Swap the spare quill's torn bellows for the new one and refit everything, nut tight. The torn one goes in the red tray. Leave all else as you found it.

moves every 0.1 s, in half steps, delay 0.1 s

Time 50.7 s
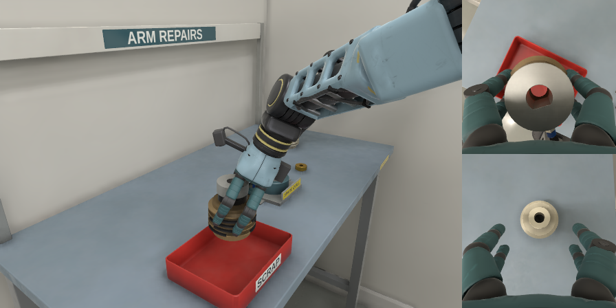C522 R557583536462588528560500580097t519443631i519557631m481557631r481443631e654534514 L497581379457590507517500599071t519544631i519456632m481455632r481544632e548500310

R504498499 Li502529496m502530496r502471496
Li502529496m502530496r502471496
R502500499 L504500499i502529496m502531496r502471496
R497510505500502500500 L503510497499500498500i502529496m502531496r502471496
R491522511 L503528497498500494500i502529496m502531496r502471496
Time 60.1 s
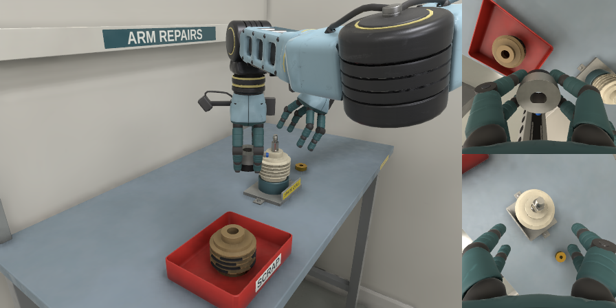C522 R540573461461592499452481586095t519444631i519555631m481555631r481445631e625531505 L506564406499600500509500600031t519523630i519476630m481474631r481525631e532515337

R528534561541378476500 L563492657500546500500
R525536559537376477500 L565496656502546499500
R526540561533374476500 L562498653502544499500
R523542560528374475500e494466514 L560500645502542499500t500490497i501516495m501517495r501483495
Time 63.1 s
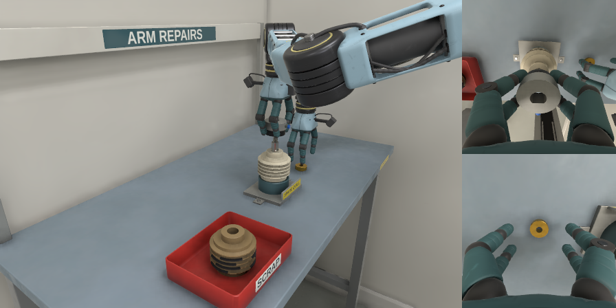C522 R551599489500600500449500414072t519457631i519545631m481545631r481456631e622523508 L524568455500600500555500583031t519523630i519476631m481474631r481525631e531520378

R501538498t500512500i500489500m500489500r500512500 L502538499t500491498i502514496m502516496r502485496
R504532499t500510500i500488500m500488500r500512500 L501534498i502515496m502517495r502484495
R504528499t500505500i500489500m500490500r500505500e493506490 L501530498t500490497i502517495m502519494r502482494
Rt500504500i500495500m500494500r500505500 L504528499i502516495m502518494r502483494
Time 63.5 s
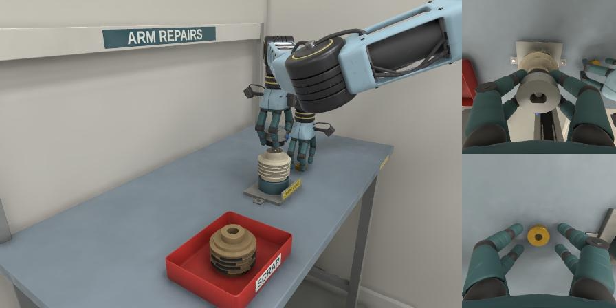C522 R551606488500600500449500414042t519472631i519531631m481531632r481470631e621526506 L524575455500600500555500583031t519523631i519476631m481474631r481525631e532523378

R501508498i500498499m500498499r500502499 L502526499i502515495m502517495r502484495
Rt500506499i500493498m500493498r500509498 L502524499t499491498i502514496m502516496r502485496
R502500499t500501500i500498500m500498500r500503500 L501522498i502514496m502516496r502485496
Rm500499500 L501516498i502515496m502516496r502485496
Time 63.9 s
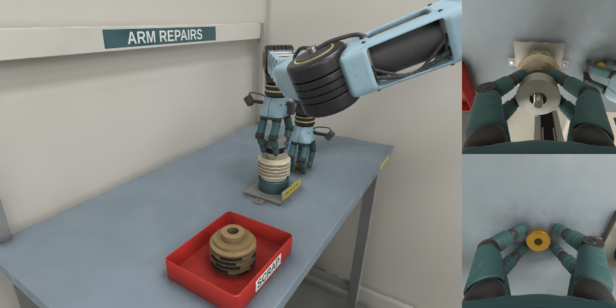C522 R551608488500600500449500414032t519477631i519525630m481525631r481475630e621526505 L524580455500600500555500583031t519523630i519476631m481474631r481525631e533524378

Li502514496m502516496r502485496
Lt499492498i502513496m502515496r502485496
Rt500499500 Li502513497m502515496r502486496
Li502513497m502514496r502486496
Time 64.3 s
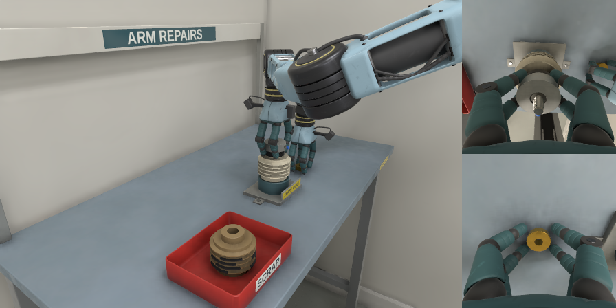C522 R551608488500600500449500414034t519475631i519525631m481525631r481475631e621526505 L524581455500600500555500583031t518523631i519476631m481474631r481525631e533524378

Li502513497m502514496r502486496
Li502513496m502514496r502486496
Li502513496m502514496r502486496
R499498498 Li502513496m502514496r502486496
Li502513496m502515496r502486496
Li502513497m502515496r502486496
Li502514497m502515496r502485496
Li502514496m502515495r502485495
Li502514496m502515496r502485496
Li502513496m502515496r502486496
Rt500512500i500488500m500489500r500511500 Lt500496499i501507498m501508498r501493498
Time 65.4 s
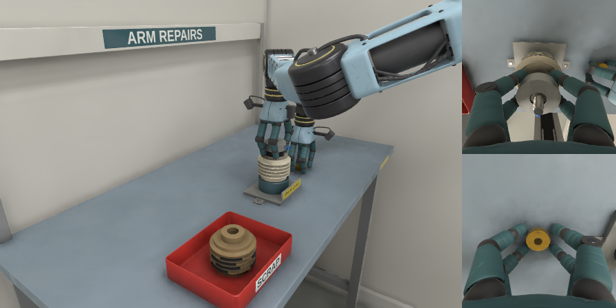C522 R550608488500600500449500414034t519475631i519525631m481525631r481475631e620526505 L524581455500600500555500583031t518523631i519476631m481474631r481525631e533524378

Rt500503499i500495499m500496499r500505499 Lt500499500i500500501m500500501r500500501
Rt500504500i500496500m500496500r500504500 Lt500502500i500498500m500498500r500502500
Rt500505500i500494500m500495500r500506500 Lt500504500i500496500m500496500r500504500
Rt500504500i500495500m500496500r500505500 Lt500512500i500490500m500490500r500510500
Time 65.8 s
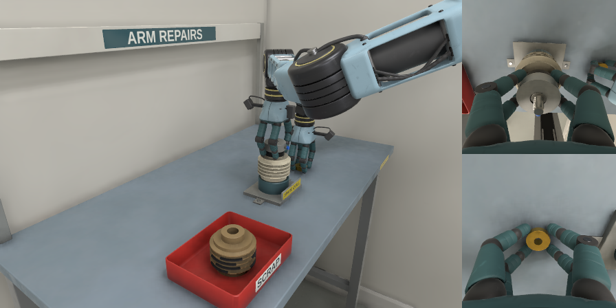C522 R550608488500600500449500414023t519480631i519519631m481519631r481481631e620526505 L524581455500600500555500583035t519525631i519474631m481471631r481527631e533524378

Rt500505500i500495500m500496500r500505500 Lt500516500i500487500m500486500r500514500
Rt500502499i500498499r500502499 Lt500511500i500489500m500491500r500510500
Rt500505498i500493497m500494498r500507497 Lt500504500i500494500m500497500r500505500
Rt500507497i500488495m500489496r500511495 Li500498500r500500499
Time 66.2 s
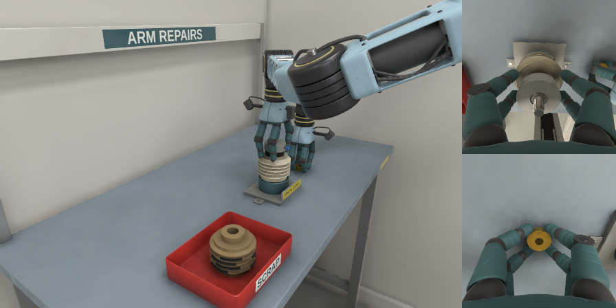C522 R550608488500600500449500414015t519485631i519516631m481517631r481484631e621526505 L524582455500600500555500583060t519539631i519462631m481460631r481539631e533525378

Lr500499500
R502490499r500510496 L502490499
R502474499m500490496r500510496 L502476499
R499444496500494500500 L502452499
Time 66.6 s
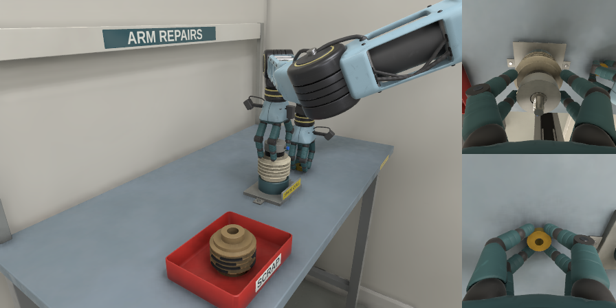C522 R550607488500600500449500414012t519486630i519514630m481515630r481486630e621525506 L524580455500600500555500583060t519538631i519462631m481461631r481538631e533524378

R495410489498482501500 L504426499
R483384476500458500500 L492408492501500504500
R470370461500428500500t500506498i500489496m500490496r500511496 L469402480504500507500
R459374445500402500500 L437414462506500513500
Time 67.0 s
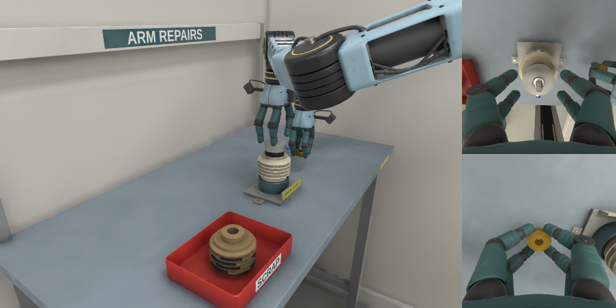C522 R548590485499600500467500406012t519486630i519514630m481515630r481486630e620519508 L523567454498600501555500583060t519538631i519461631m481461631r481538631e530519377

R452386434500384500500e442444473 L408436445512500520500
R449404429500376500500e439450461 L385460433513500525500
R449418429500374500500e436456451 L373478426516500529500
R449430429500374500500e441462444 L371494424516500529500
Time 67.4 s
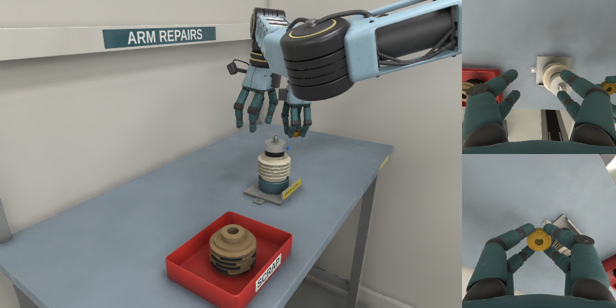C522 R541574476500600499526500403012t519486630i519514630m481514630r481486630e613512505 L508559446487599507555501583060t519538631i519461631m481461631r481538631e528515368

R449436431500374500500e441460438 L371506424517500531500
R451442431500374500500 L378522430516500529500
R452448433501374502500 L391540437514500527500
R455462438501384502500 L416552451510500522500
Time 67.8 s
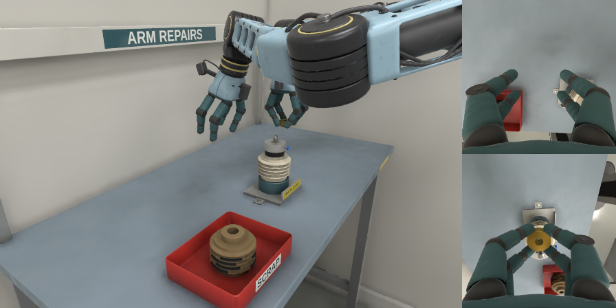C522 R531563462501600500588499453012t519486630i519514630m481514630r481486630e601504492 L484561432470594517555502584060t519538631i519461631m481461631r481538631e528514351

R462480446499398502500 L450554470
R473502462499424502500 L480542487504500507500
R485520477499452502500 L495522497
R495524491501476502500
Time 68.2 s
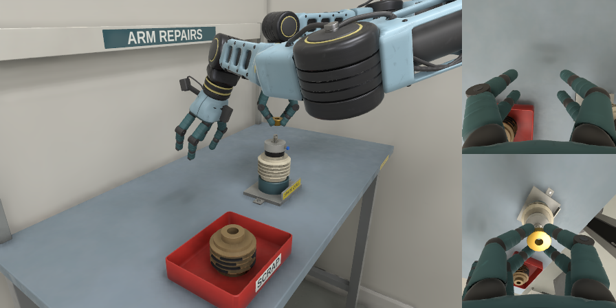C522 R525562455501600499600499500012t519486630i519514630m481514630r481486630e597503483 L476569428465591520555503584060t519538631i519461631m481461631r481538631e529516348

hold
R504506499
hold
hold
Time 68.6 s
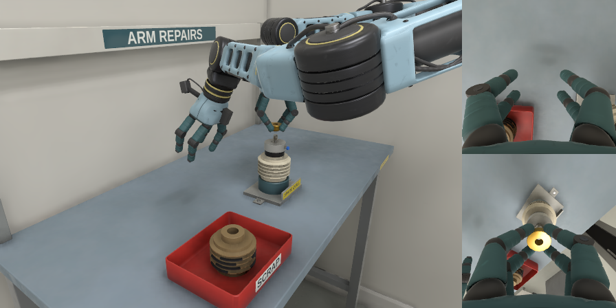C522 R524564454500600500600500505012t519486630i519514630m481514630r481486630e596504482 L477569428465591520555503584060t519538631i519461631m481461631r481538631e529516348

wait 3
R507498502 L504498501
L505498503
hold
hold
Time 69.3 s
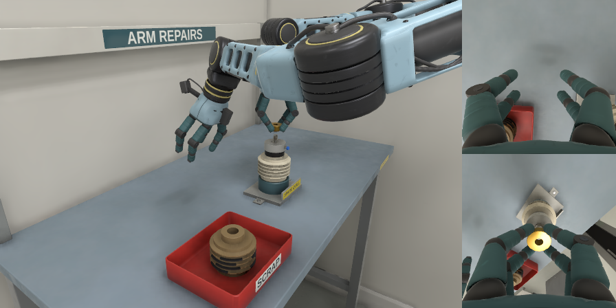C522 R525564454500600500600500505012t519486630i519514630m481514630r481486630e597504482 L477569428465591520555503584060t519538631i519461631m481461631r481538631e529516348

hold
R504506501
R506514500
R506520500
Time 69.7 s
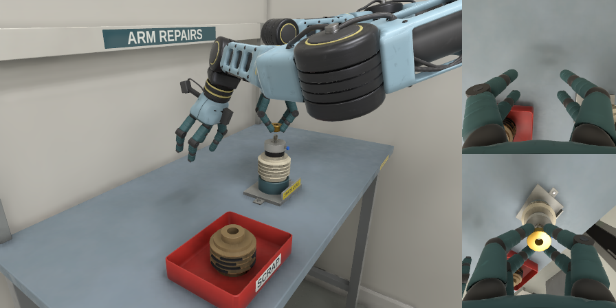C522 R525565454500600500600500504012t519486630i519514630m481514630r481486630e597505482 L477569428465591520555503584060t519538631i519461631m481461631r481538631e529516348

R504518501
R504512501
hold
hold
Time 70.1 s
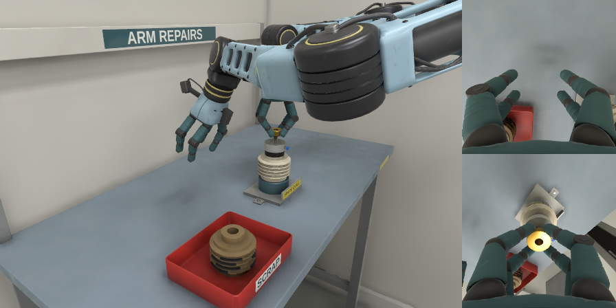C522 R525568454500600500600500504012t519486630i519514630m481514630r481486630e597506482 L477569428465591520555503584060t519538631i519461631m481461631r481538631e529516348

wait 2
R504504501t499507498i501488495m501488495r501512496
R504510501i501487495m501488495
R504512501i501487495m501488495r501512495
R504510501500502500500i501488495m501488495r501512495
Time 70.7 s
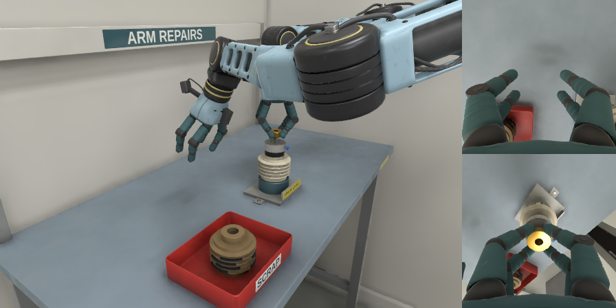C522 R525569454500600500600500504012t519486630i519514630m481514630r481486631e597507482 L477569428465591520555503584060t519538631i519461631m481461631r481538631e529516348

R504506499500516500500i501488495m501488495r501512495
R504502501500538500500
R504498501500578500500e498498494
R504498501500612500500
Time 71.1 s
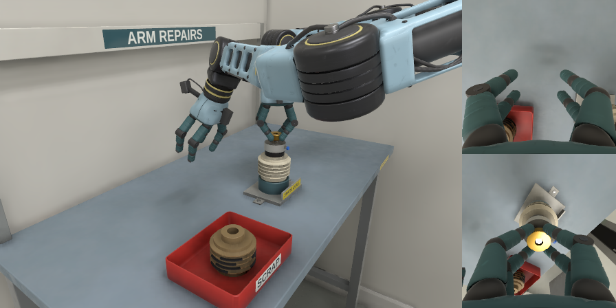C522 R525570454500600500600500496011t519486631i519513630m481514630r481486630e597507481 L477569428465591520555503584060t519538631i519461631m481461631r481538631e529516348

R504498501500636500500
R504498501500644500500
R504498501500648500500e499500496
R504498501500648500500
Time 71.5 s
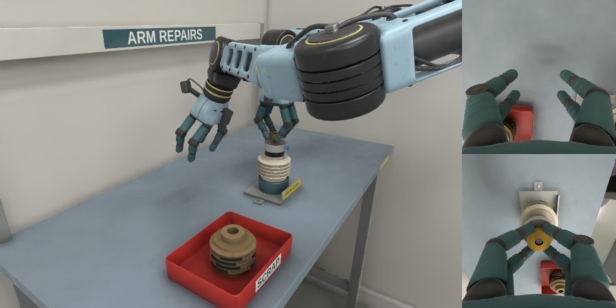C522 R525571454500600500567500425011t519486631i519513630m481514630r481486630e597508481 L477569428465591520555503584060t519538631i519461631m481461631r481538631e529516348

R504498501500650500500
R504498501500650500500
R504498501499650498500
R504498501499650498500e500504492
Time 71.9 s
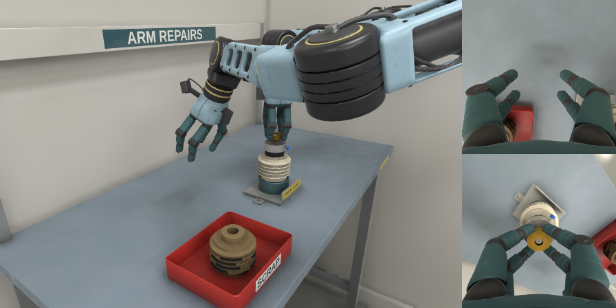C522 R525571454500600500486500401011t519486631i519513630m481514630r481486630e597509481 L477569428465591520555503584060t519538631i519461631m481461631r481538631e529516348

R504498501500648500500
R504498501500648500500
R504498501500648500500
R504498501500650500500e498502494
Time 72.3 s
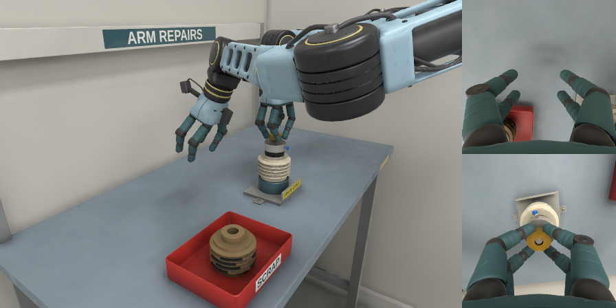C522 R525571454500600500422500437011t519486631i519513630m481514630r481486630e597510481 L477569428465591520555503584060t519538631i519461631m481461631r481538631e529516348

R504498501500650500500
R504498501500650500500
R504498501500650500500
R504498501500650500500
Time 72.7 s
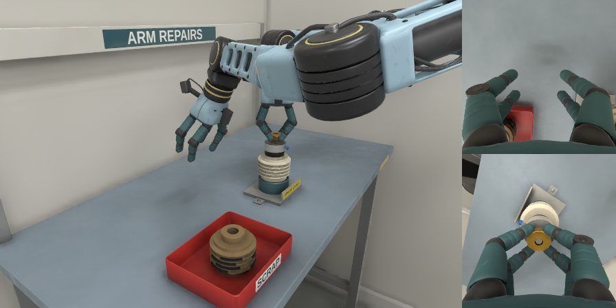C522 R525571454501600499404501529011t519486631i519513630m481514630r481486630e597511480 L477569428465591520555503584060t519538631i519461631m481461631r481538631e529516348

R504498501502648499500e500502494
R504498501502648499500
R504496501502648499500
R504496501501650502500
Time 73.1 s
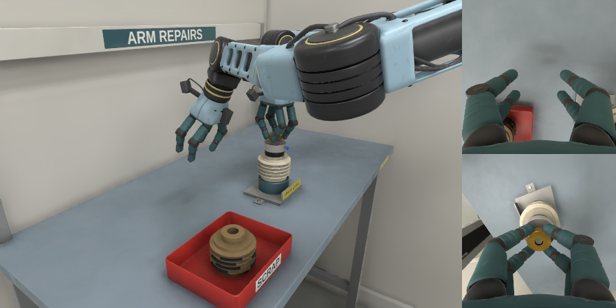C522 R525571454501600500450501586011t519486631i519513630m481514630r481486630e597512480 L477569428465591520555503584060t519538631i519461631m481461631r481538631e529516348

R504496501501650502500
R504496501501642502500
R504498501500602500500
hold
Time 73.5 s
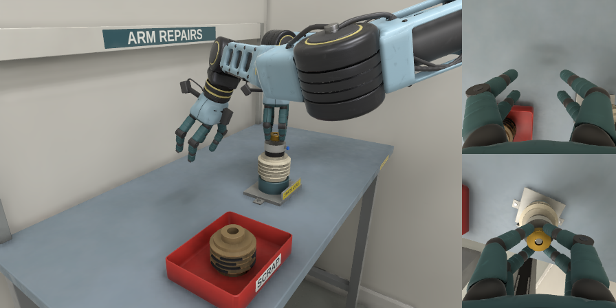C522 R525571454500600499541501591011t519486631i519513630m481514630r481486630e598514479 L477569428465591520555503584060t519538631i519461631m481461631r481538631e529516348

hold
R504496501
hold
hold
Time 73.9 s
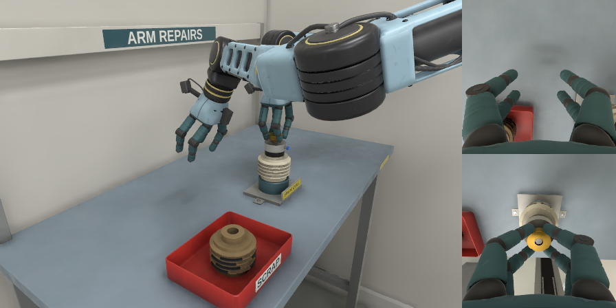C522 R525571454500600499554500584011t519486631i519513630m481514630r481486630e598515479 L477569428465591520555503584060t519538631i519461631m481461631r481538631e529516348

R504498501500502500500t500504499i500494498m500494498r500506498
Rt500499500i500501500m500500499r500501500
Rt500498500i500502500m500502500r500498500
Rt500496500i500504500m500504500r500496500
R504498501t500496500i500504500m500504500r500495500
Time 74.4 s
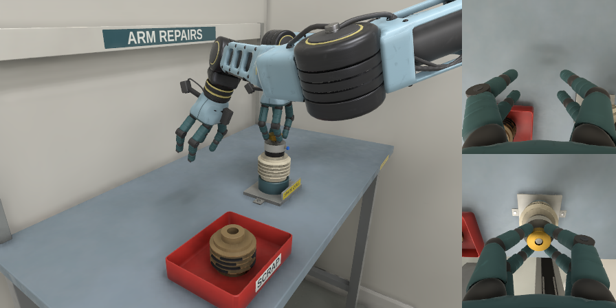C522 R525571454500600499555500584015t519484631i519515631m481516630r481484631e598515479 L477569428465591520555503584060t519538631i519461631m481461631r481538631e529516348

Re498490501
Rt500498500m500501500
Rt500498500i500502500m500501500r500498500
R504498501500472500500i500502500m500502501
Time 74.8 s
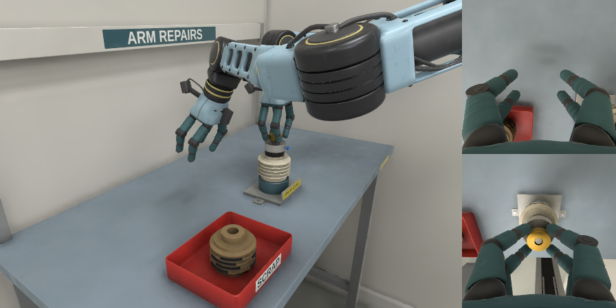C522 R525571454500600500555500584023t519480631i519519631m481519630r481480631e598513480 L477569428465591520555503584060t519538631i519461631m481461631r481538631e529516348

R504498501500426500500i500502500
R504498501500382500500r500499500
R504498501500358500500i500501500
R504498499501350502500
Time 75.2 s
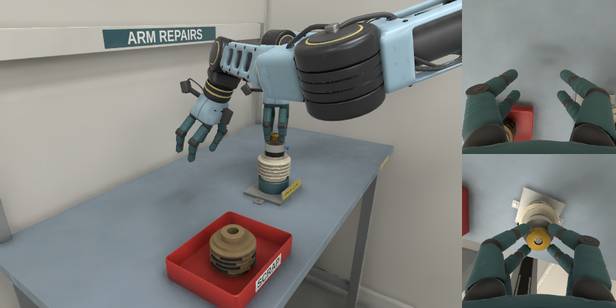C522 R525571454500600500503500600026t519479631i519521631m481521631r481479631e598513480 L477569428465591520555503584060t519538631i519461631m481461631r481538631e529516348

R504498499499348502500e496490501
R504498501498346501500
R504498501500346500500
R504498501500346500500
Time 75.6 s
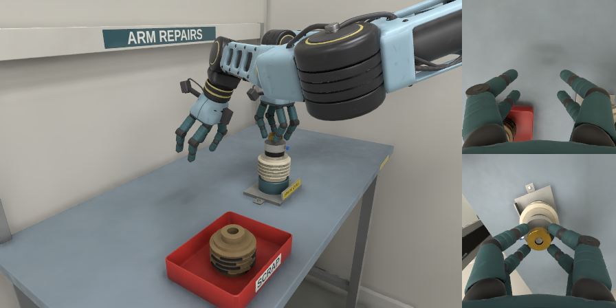C522 R525571454500600500432500574026t519479631i519521631m481521631r481479631e598512480 L477569428465591520555503584060t519538631i519461631m481461631r481538631e529516348

R504498501500346500500e495488497
R504498501500348500500
R504498501500348500500
R504498501498348501500
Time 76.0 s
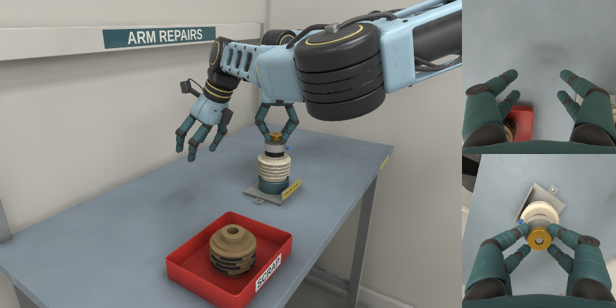C522 R525571454500600500400500494026t519479631i519521631m481521631r481479631e597510481 L477569428465591520555503584060t519538631i519461631m481461631r481538631e529516348

R504498501498346501500
R504498501500346500500e497490497
R504498499500346500500
R504498499500346500500
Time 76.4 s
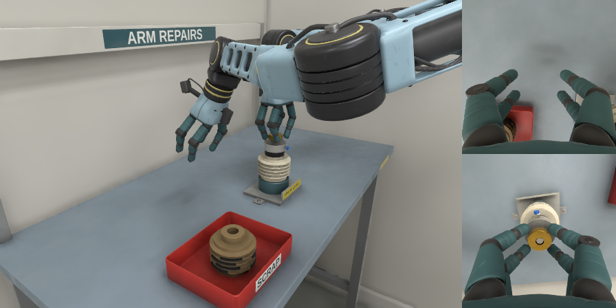C522 R525570454500600500451500413026t519479631i519521631m481521631r481479631e597509481 L477569428465591520555503584060t519538631i519461631m481461631r481538631e529516348

R502498499500346500500
R504498501500346500500
R504498501500346500500e499488498
R504498501498348501500
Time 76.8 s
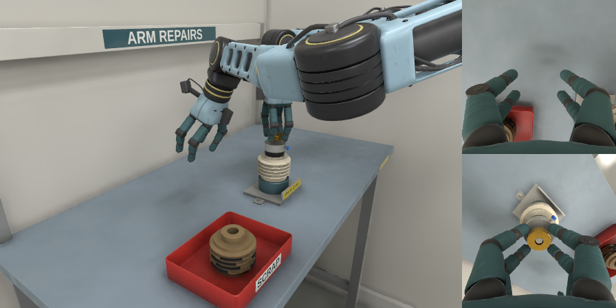C522 R525570454501600500537500407026t519479631i519521631m481521631r481479631e597508481 L477569428465591520555503584060t519538631i519461631m481461631r481538631e529516348

R504498501499348502500
R504498501499348502500
R504498501501346502500
R504498501500372500500
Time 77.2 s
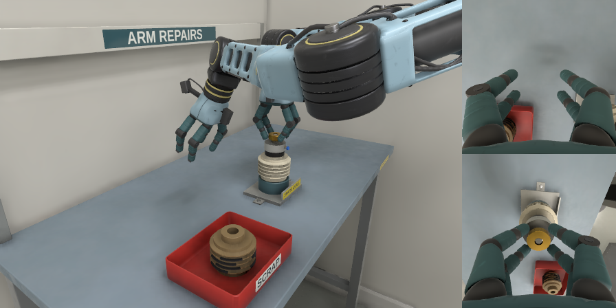C522 R525570454500600499595500470026t519479631i519521631m481521631r481479631e597507482 L477569428465591520555503584060t519538631i519461631m481461631r481538631e529516348

R504498499500420500500
R502498499500464500500
hold
hold
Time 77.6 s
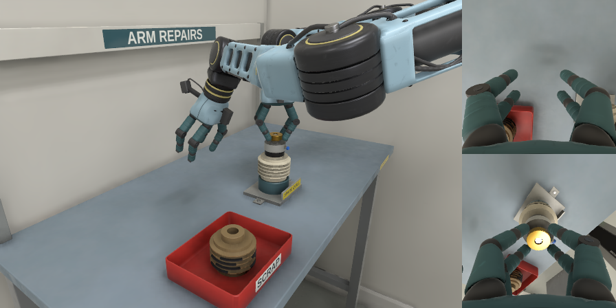C522 R525570454500600500600500504026t519479631i519521631m481521631r481479631e597507481 L477569428465591520555503584060t519538631i519461631m481461631r481538631e529516348

R504498501
Rt500505500i500496500m500495500r500505500
hold
Rt500505500m500495500
Rt500504500i500496500m500495500r500505500
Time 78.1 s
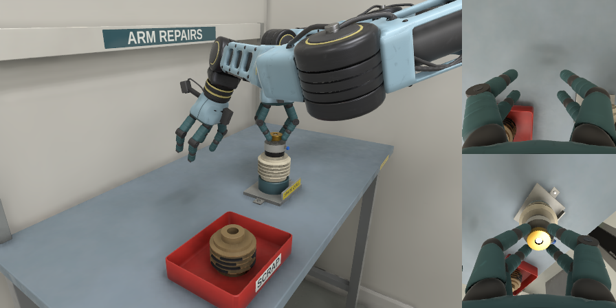C522 R525570454500600500600500504020t519482631i519519631m481518631r481481631e597507481 L477569428465591520555503584060t519538631i519461631m481461631r481538631e529516348

Ri500496500
Rt500502499i500498499m500496499r500504499
Rt500505498i500493498m500492497r500508497
Rt500508497i500489496m500487495r500512495
R504498501500508500500t500506498i500492497m500490496r500510496
R504498501500550500500e499496496
R504498501500596500500t500504498r500508497
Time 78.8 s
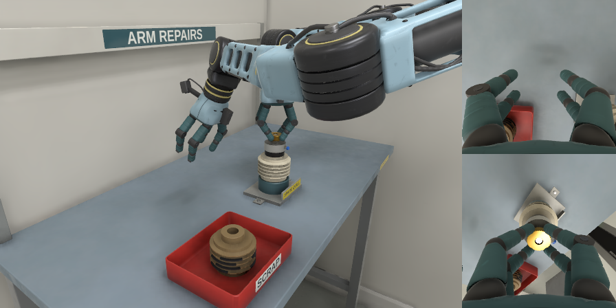C522 R525570454500600500600500502012t519486630i519514630m481514631r481485631e597507481 L477569428465591520555503584060t519538631i519461631m481461631r481538631e529516348

R504498501500632500500
R504498501500648500500t500505498i500492497m500490496r500510496
R504498501500652500500t499506497i500491496m500488495r500511495e499502496
R504498501502654499500t499507497i500489496m500487494r500513495
